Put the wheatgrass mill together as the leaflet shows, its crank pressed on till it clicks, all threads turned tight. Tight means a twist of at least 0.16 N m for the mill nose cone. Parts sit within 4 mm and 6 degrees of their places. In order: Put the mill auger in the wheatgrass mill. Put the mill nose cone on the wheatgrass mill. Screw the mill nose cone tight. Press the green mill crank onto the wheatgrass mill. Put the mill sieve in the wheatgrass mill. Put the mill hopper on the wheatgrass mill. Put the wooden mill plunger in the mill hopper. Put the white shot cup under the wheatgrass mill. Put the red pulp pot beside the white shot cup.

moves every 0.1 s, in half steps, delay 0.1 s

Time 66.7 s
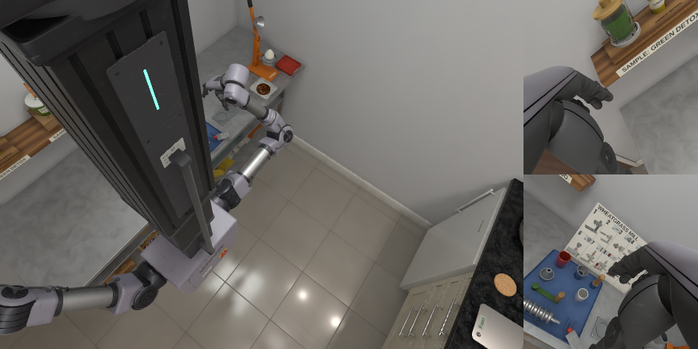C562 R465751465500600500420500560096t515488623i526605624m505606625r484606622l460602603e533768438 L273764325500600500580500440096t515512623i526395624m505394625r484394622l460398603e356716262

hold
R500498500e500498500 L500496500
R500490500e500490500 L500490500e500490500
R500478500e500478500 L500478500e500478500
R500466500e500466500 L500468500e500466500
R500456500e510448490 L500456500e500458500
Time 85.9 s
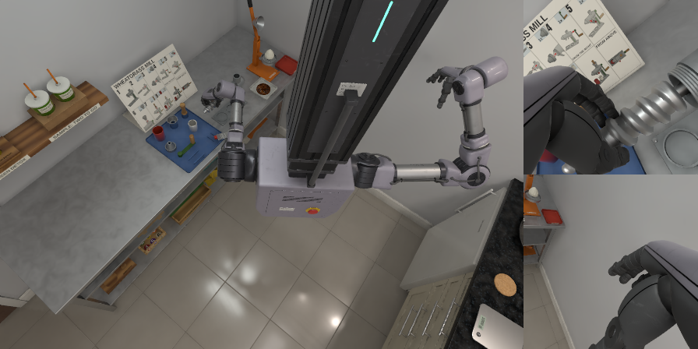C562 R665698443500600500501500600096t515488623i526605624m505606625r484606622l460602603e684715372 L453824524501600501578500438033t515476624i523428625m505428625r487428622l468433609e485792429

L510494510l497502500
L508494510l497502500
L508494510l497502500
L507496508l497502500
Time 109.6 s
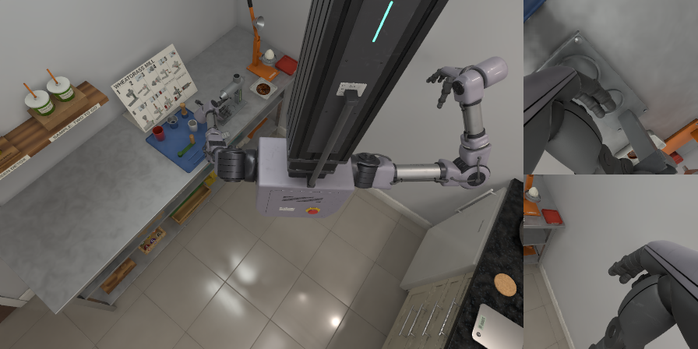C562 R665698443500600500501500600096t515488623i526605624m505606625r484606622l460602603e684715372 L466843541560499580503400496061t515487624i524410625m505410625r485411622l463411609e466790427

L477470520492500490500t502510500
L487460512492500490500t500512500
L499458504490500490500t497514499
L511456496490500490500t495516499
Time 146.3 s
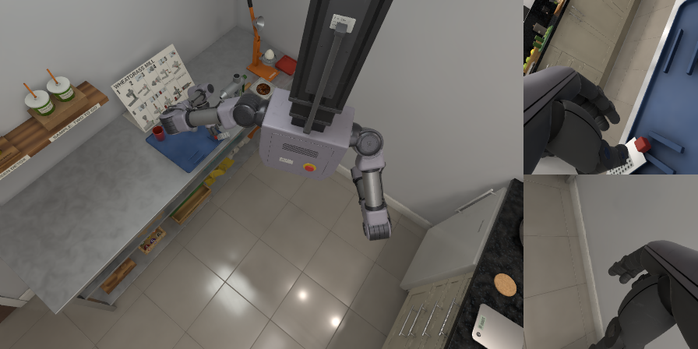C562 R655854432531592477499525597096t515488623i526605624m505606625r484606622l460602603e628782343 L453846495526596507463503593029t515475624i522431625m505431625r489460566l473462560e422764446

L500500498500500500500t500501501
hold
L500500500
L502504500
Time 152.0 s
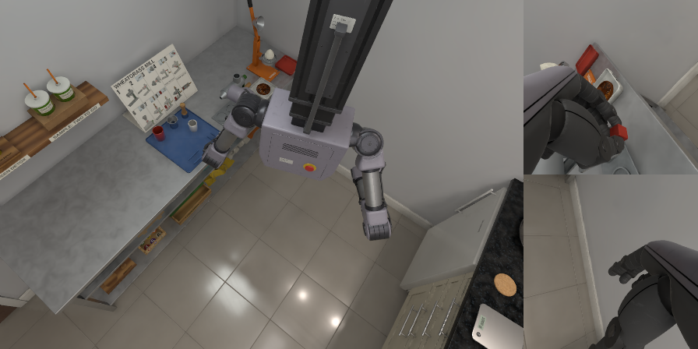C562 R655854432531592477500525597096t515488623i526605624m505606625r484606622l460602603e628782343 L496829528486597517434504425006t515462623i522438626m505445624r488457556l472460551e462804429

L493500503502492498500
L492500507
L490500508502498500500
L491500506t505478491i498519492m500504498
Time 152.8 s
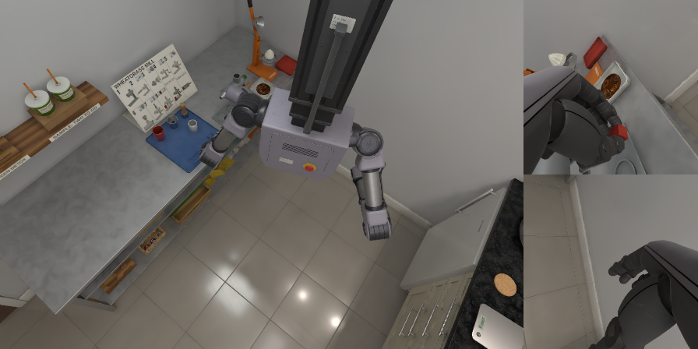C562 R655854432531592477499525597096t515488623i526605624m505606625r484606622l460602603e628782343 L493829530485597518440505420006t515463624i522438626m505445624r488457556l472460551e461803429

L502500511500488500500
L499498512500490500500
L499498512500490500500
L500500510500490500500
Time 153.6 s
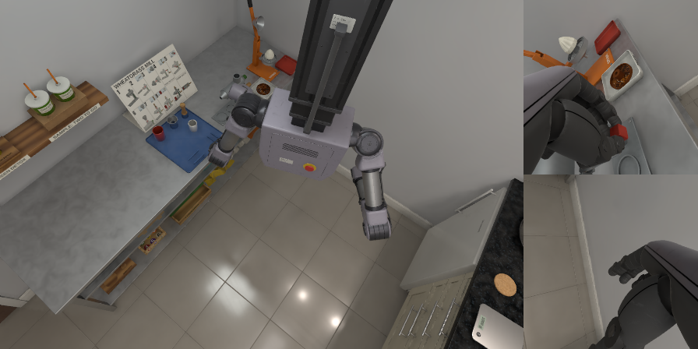C562 R655854432531592477500525597096t515488623i526605624m505606625r484606622l460602603e628782343 L493829535483597515451505413006t515463624i522438626m505445624r488457556l472460551e469806432

L492500509
L490500508
L492500509
L490500508
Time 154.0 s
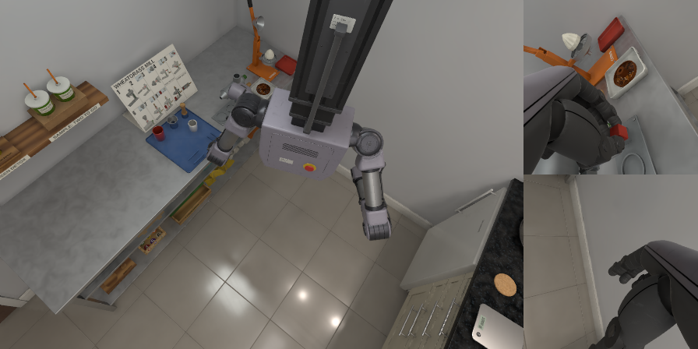C562 R655854432531592477499525597096t515488623i526605624m505606625r484606622l460602603e628782343 L491829536483597516452505413006t515463624i522438626m505445624r488457556l472460551e466805433

L490500508i498520492m500503499
L490500508
L491500506
L491500506
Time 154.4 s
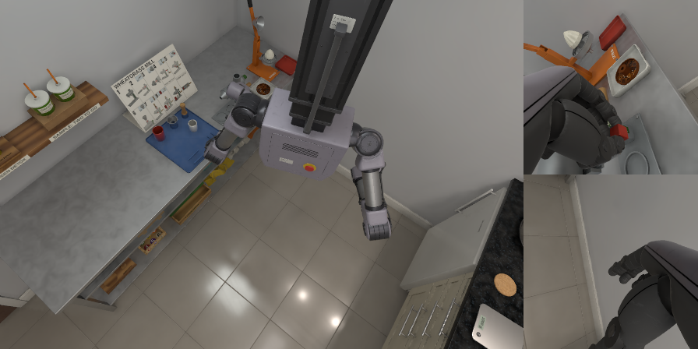C562 R655854432531592477499525597096t515488623i526605624m505606625r484606622l460602603e628782343 L489829538483597516452505413006t515463624i522438626m505445625r488457556l472460551e463804435

L490500508
L490500508
L490500508
L491500506
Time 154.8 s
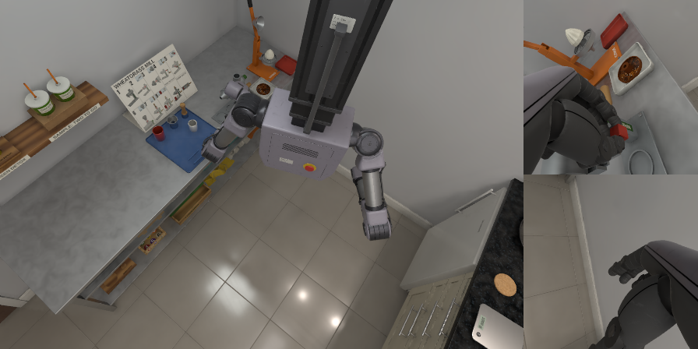C562 R655854432531592477499525597096t515488623i526605624m505606625r484606622l460602603e628782343 L487830539483597516452505413006t515463624i522438626m505445625r488457556l472460551e460803436

L491500506
L491500506
L490502508
L492502509
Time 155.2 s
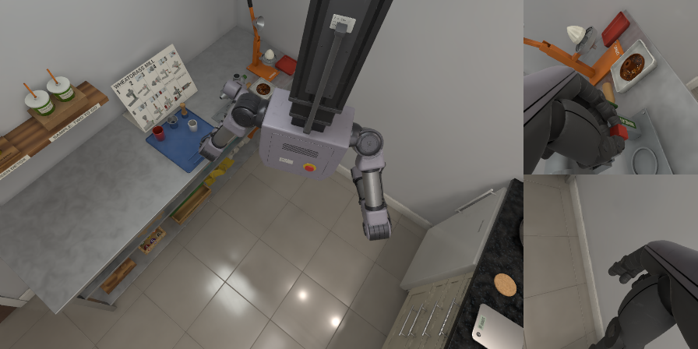C562 R655854432531592477499525597096t515488623i526605624m505606625r484606622l460602603e628782343 L485830540483597516452505413006t515463624i522438626m505445625r488457556l472460551e458801437

L491500506
L493500505
hold
L500500500
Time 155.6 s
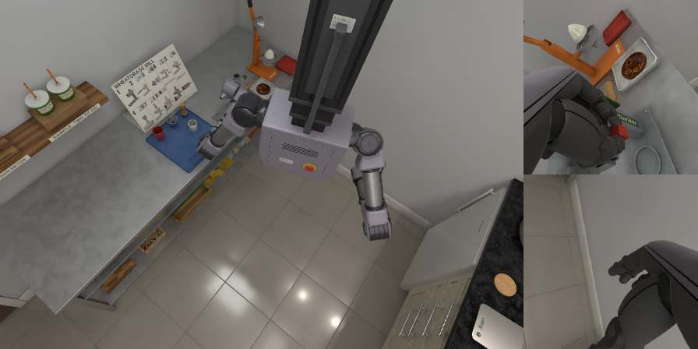C562 R655854432531592477500525597096t515488623i526605624m505606625r484606622l460602603e628782343 L484830542483597516452505413006t516463624i522439626m505446624r488457556l472460551e456800438

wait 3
Lt505479491i498521491m500501499
hold
Lt504483493i499517493
Lt501493498i499507498m500501500
Lt499500500i500499500m500500501
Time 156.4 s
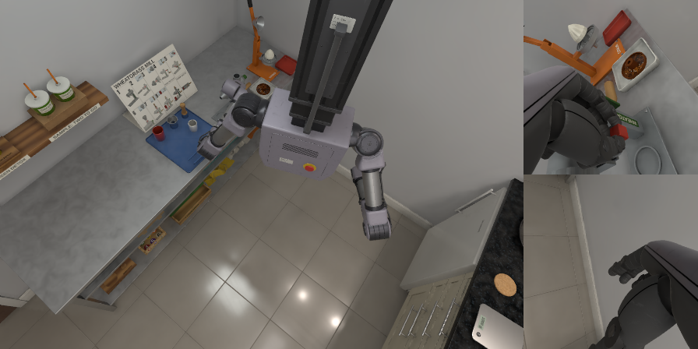C562 R655854432531592477500525597096t515488623i526605624m505606625r484606622l460602603e628782343 L484830542483597516452506413006t516463624i522438625m505445624r488457556l472460551e456800438

Lt500501500m500499500
hold
Lt500501500i500499500m500498500
Lt500502500i500498500m500496500
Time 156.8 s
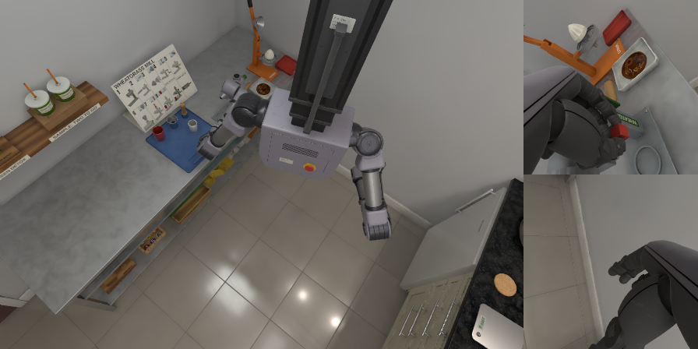C562 R655854432531592477499525597096t515488623i526605624m505606625r484606622l460602603e628782343 L484830542483597516452505413009t516465624i522436626m505445624r488457556l472460551e456800438

Lt500507500i501494500m500490501r500501502l500501502
Lt500510500i501492499m500487500r500502506l501502505
Lt500511500i501491499m500487500r500503507l501502506
Lt500511500i501491500m500489500r500502506l500501505
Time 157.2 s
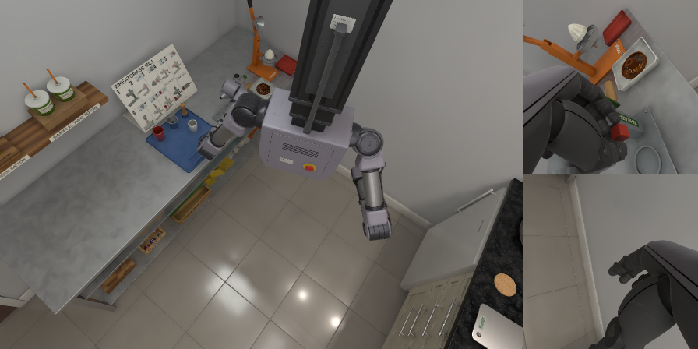C562 R655854432531592477499525597096t515488623i526605624m505606625r484606622l460602603e628782343 L484830542483597516452505413027t516473624i523429625m505433625r488459560l473461555e456800438

Lt500511500i501490500m500489500r500500504l500501503
Lt499512500i501490500m500489500r500500503
Lt499512500i501489500m500489500l500500501
Lt500511500i501490500m500490500
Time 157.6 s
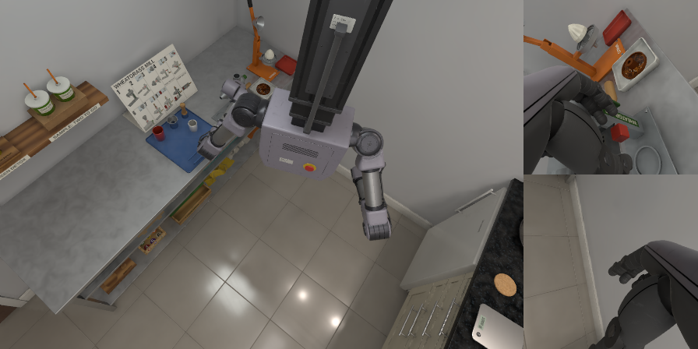C562 R655854432531592477499525597096t515488623i526605624m505606625r484606622l460602603e628782343 L484830542483597516452505413055t515487624i524416625m505418625r489460565l473463559e456800438

hold
Li500498500
Li500501500
hold
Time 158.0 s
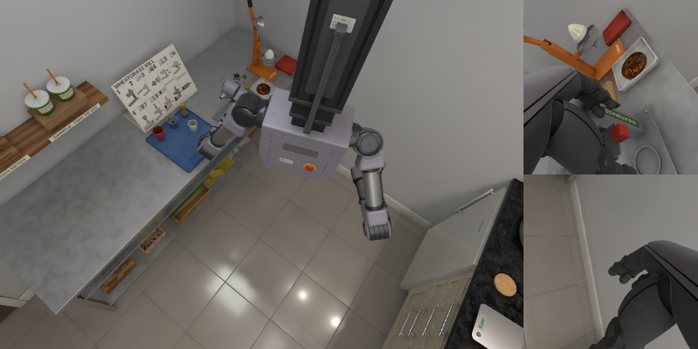C562 R655854432531592477499525597096t515488623i526605624m505606625r484606622l460602603e628782343 L484830542483597516452505413071t515496624i524410625m505410625r489460566l473462559e456800438

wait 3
L502498498
L517482489
L529460478
L529428480498498498500
L516404491497496497500
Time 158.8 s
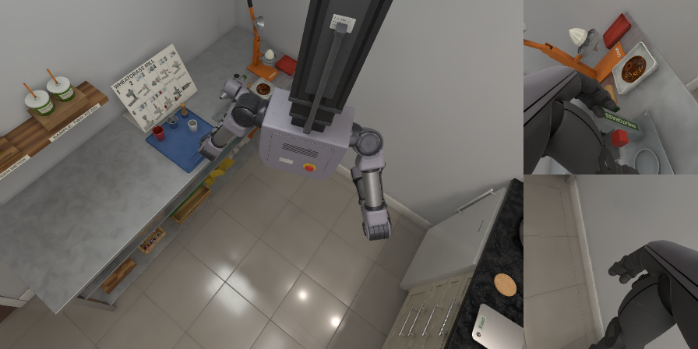C562 R655854432531592477499525597096t515488623i526605624m505606625r484606622l460602603e628782343 L487826539483597516452506413071t515496624i524410625m505410625r489460566l473462559e458802437

L490386516497494495500
L468386536495492493500
L444394553493488492500
L431410563492486490500
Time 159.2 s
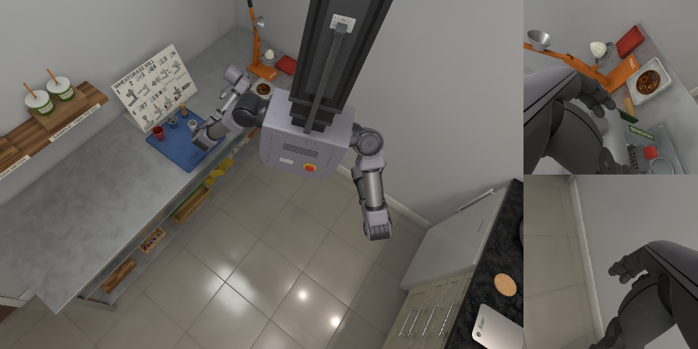C562 R655854432531592477499525597096t515488623i526605624m505606625r484606622l460602603e628782343 L486805541485598513455505411071t515496624i524410625m505410625r489460566l473462559e446792449

L421442575492484488500
L411480583493482486500
L415530582493482486500
L426570570494484489500
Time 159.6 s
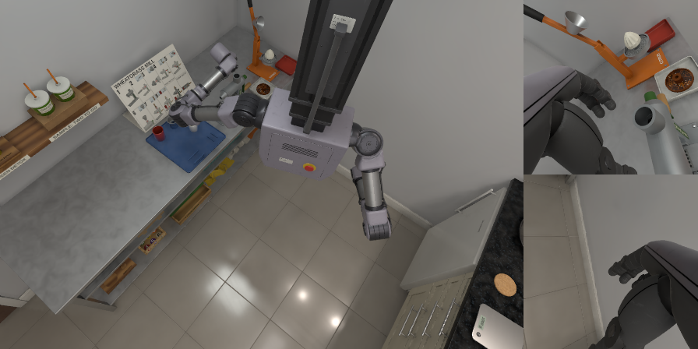C562 R655854432530592477499525597096t515488623i526605624m505606625r484606622l460602603e628782343 L468793558493600505468502405071t515496624i524410625m505410625r489460566l473462559e430769462

L441598557494488491500
L452608545495490495500
L464596533497494497500
L477574522498496500500
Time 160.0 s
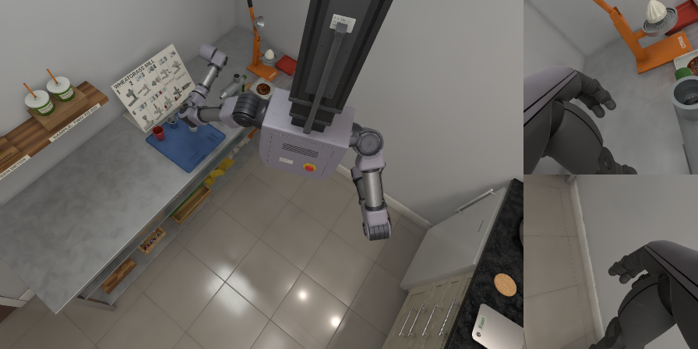C562 R655854432531592477499525597096t515488623i526605624m505606625r484606622l460602603e628782343 L457811569500600500476500403071t515496624i524410625m505410625r489460566l473462559e440780467

L487542512500498500500
L497518505502498500500
hold
hold
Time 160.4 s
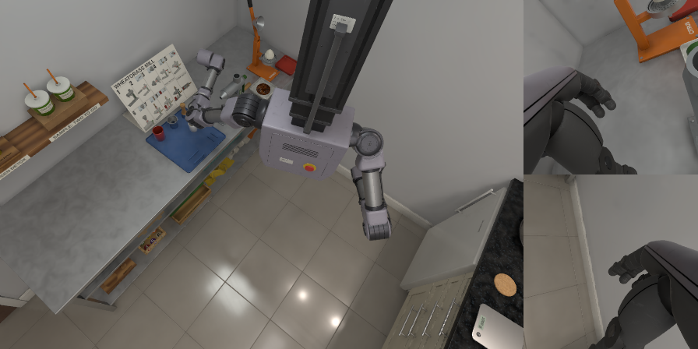C562 R655854432531592477500525597096t515488623i526605624m505606625r484606622l460602603e628782343 L454818571501600500478500403071t515496624i524410625m505410625r489460566l473462559e443782467

hold
B494503509
B483509525
B470516544
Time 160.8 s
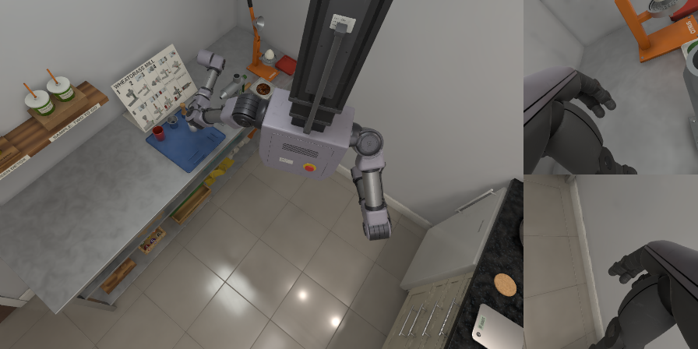C562 R655854433531592477499525597096t515488623i526605624m505606625r484606622l460602603e628782343 L454818570500600500478500402071t515496624i524410625m505410625r489460566l473462559e442782466

B461521558
B456523565
B457522564
B462519555
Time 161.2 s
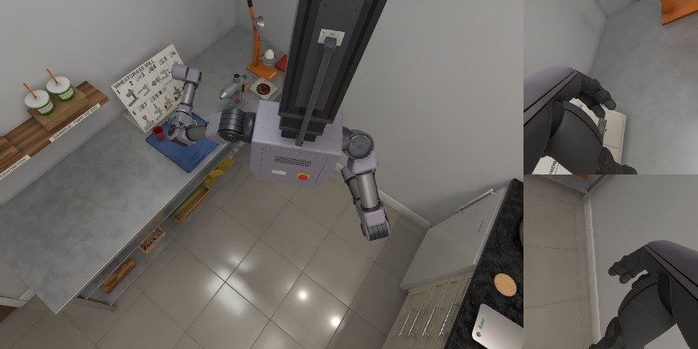C562 R637854436534592482482525595096t515488623i526605624m505606625r484606622l460602603e625782344 L414818537500600500495500400071t515496624i524410625m505410625r489460566l473462559e419782428

B473514540
L503500503 B486507521
hold
hold
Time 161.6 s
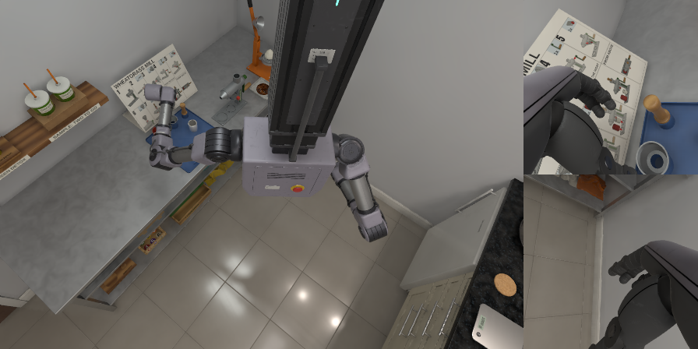C562 R626854436536592486473525593096t515488623i526605624m505606625r484606622l460602603e624782344 L394819513500600500505500400071t515496624i524410625m505410625r489460566l473462559e412782411

hold
hold
hold
hold
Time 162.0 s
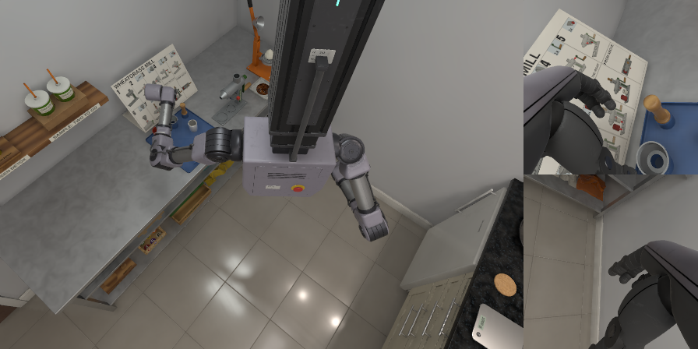C562 R627854437536592486473525593096t515488623i526605624m505606625r484606622l460602603e625782344 L395819515500600500505500400071t515496624i524410625m505410625r489460566l473462559e413782412

L500522500
L500548498
L501574496
L498580498
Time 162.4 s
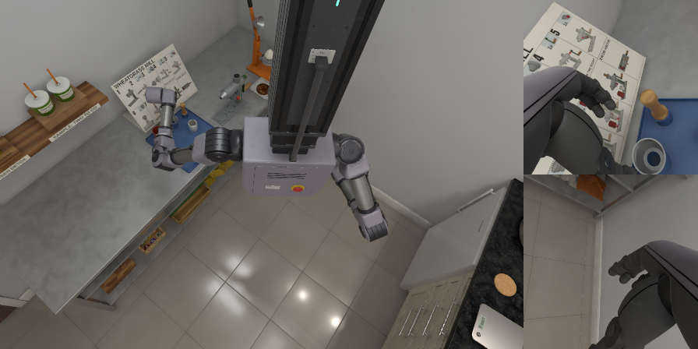C562 R627854436536592486473525593096t515488623i526605624m505606625r484606622l460602603e625782344 L395827514500600500505500400071t515496624i524410625m505410625r489460566l473462559e416785412

L498572500
L500552500
L500528500
hold
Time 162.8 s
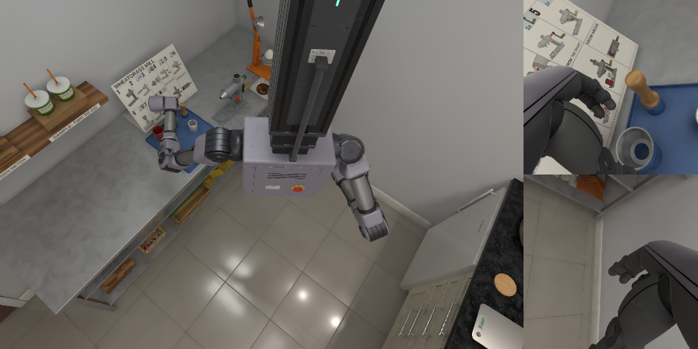C562 R627854437536592486473525593096t515488623i526605624m505606625r484606622l460602603e625782344 L395838514501600500505500400071t515496624i524410625m505410625r489460566l473462559e420789413

hold
hold
hold
L498518500
L498538500
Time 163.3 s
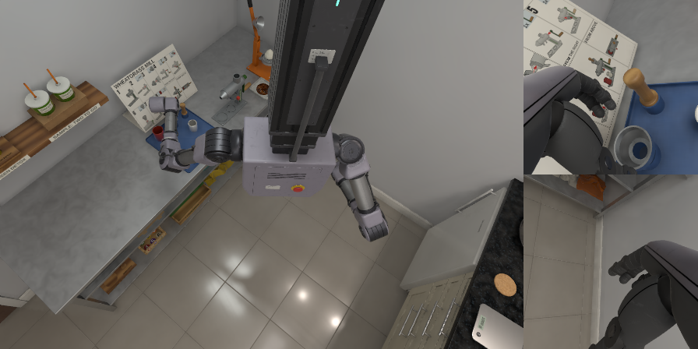C562 R626854437536592486473525593096t515488623i526605624m505606625r484606622l460602603e625782344 L395839514500600500505500400071t515496624i524410625m505410625r489460566l473462559e421790413

L500552498
L502552498
L500544500
L500534502
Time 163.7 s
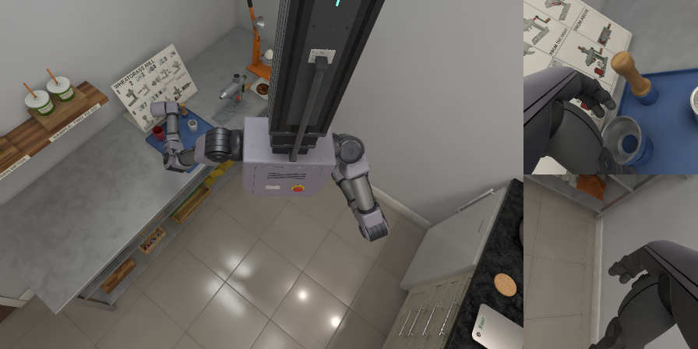C562 R627854436536592486473525593096t515488623i526605624m505606625r484606622l460602603e625782344 L395849514500600500505500400071t515496624i524410625m505410625r489460566l473462559e425792415

L498520500502500502500
L500508500
hold
hold
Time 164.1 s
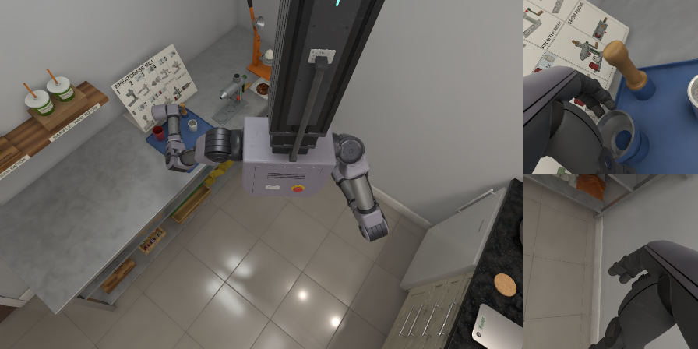C562 R627854436536592486473525593096t515488623i526605624m505606625r484606622l460602603e625782344 L395852514499600501505501400071t515496624i524410625m505410625r489460566l473462559e426793416

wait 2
Lt500495500i500504500m500504500
Lt500493500i499506500m500505500
Li499506500m500505500
Lt500495500i499505500m500505500
